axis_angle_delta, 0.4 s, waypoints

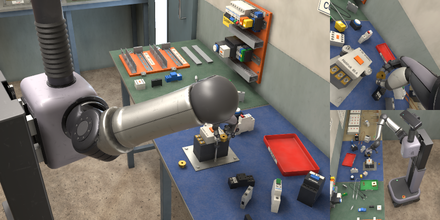R 468 -147 128, 1 -1 -100, 97 -25 1, 18, tips 13 24 105, 20 54 105, 5 55 105, -8 35 47. Base. Camera -148 -757 792, 46 70 -55, 83 -55 0

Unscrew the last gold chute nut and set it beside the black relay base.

position: -0.5 -3.4 -9.2; rotation: 0.40 0.49 -0.77 0.5; gripper: 0.3; thumb: 0.1 1.4 -0.4; index: -0.1 -0.7 -0.2; middle: 0.0 -0.7 -0.2; ring: 0.0 -0.1 0.1
base: 0.0 0.0 0.0
